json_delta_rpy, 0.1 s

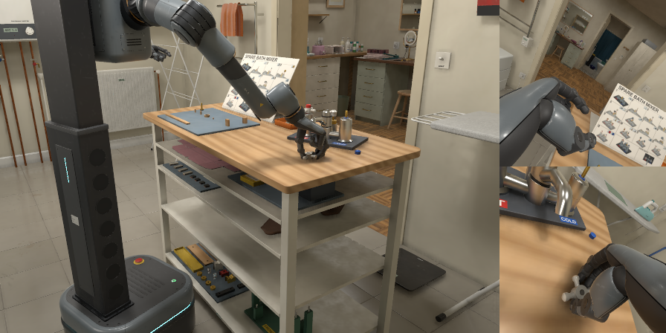R 323 -648 867, -1 -1 -100, 76 -65 -1, 28, tips 16 23 123, 25 67 124, 6 68 124, -13 42 58. L 587 358 1109, 19 -91 -38, -98 -21 0, 19, tips 17 -22 124, 26 -71 125, 6 -44 75, -13 -40 67. Base. Camera -808 -1313 1288, 73 60 -34, 63 -78 -1

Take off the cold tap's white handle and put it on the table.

{"right": {"grip": 0.13}}
